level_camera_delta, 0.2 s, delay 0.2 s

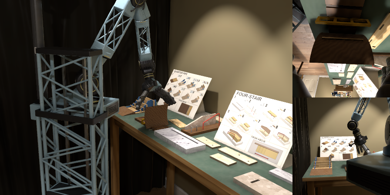R 63 529 1850, 22 90 -36, 86 -1 51, 152, tips 0 -119 156, 30 118 160, 0 119 160, -30 118 160. Camera 1505, 0 25 97, 100 -1 0

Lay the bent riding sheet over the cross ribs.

R500503495533500519500t500500500i500500500m500500500r500500500
